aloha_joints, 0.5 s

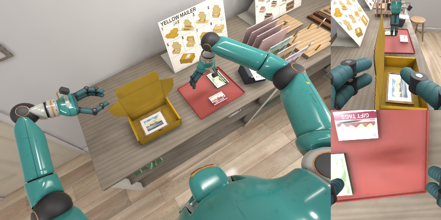R joints 72 54 -48 75 78 -97 -56, 558 -293 923, 0 1 -100, 4 100 1, 109, tips 0 -64 146, 12 62 147, -12 61 147. L joints 71 47 -24 55 119 -89 20, 596 170 1099, 2 -91 -42, -100 -1 -2, 36, tips 0 27 146, 12 -26 147, -12 -26 147. Torso joints 476. Base. Camera 158 70 1609, 45 -15 -88, -48 -87 -11
[1.247, 0.827, -0.413, 0.967, 2.071, -1.555, 0.354, 0.29, 0.000, 0.027, 0.146, 0.012, -0.026, 0.147, -0.012, -0.026, 0.147, 1.257, 0.949, -0.844, 1.307, 1.353, -1.690, -0.977, 0.86, 0.000, -0.064, 0.146, 0.012, 0.062, 0.147, -0.012, 0.061, 0.147, 0.476, 0.000, 0.000, 0.000]

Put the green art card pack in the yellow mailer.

[1.247, 0.827, -0.412, 0.966, 2.072, -1.555, 0.353, 0.29, 0.000, 0.027, 0.146, 0.012, -0.026, 0.147, -0.012, -0.026, 0.147, 1.187, 1.058, -0.807, 1.085, 1.358, -1.621, -1.310, 0.80, 0.000, -0.058, 0.147, 0.012, 0.056, 0.147, -0.012, 0.056, 0.147, 0.476, 0.000, 0.000, 0.000]
